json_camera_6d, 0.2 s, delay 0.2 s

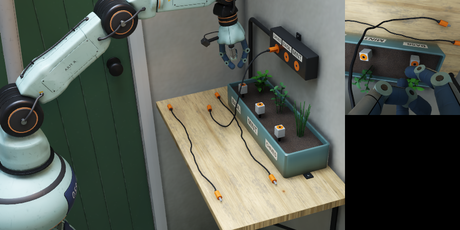R 207 -162 1637, 22 84 49, 13 -53 84, 20, tips 0 28 101, 11 7 147, -12 7 146. Camera 985, -8 -84 -54
{"arm": {"position": [0.207, -0.162, 1.637], "rotation": [-0.968, 0.116, 0.224, 0.132, -0.527, 0.840], "gripper": 0.020, "thumb": [0.000, 0.028, 0.101], "index": [0.011, 0.007, 0.147], "middle": [-0.012, 0.007, 0.146]}}

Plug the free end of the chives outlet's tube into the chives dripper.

{"arm": {"position": [0.191, -0.141, 1.655], "rotation": [-0.747, -0.347, 0.567, 0.656, -0.523, 0.544], "gripper": 0.020, "thumb": [0.000, 0.028, 0.099], "index": [0.011, 0.007, 0.147], "middle": [-0.012, 0.007, 0.146]}}
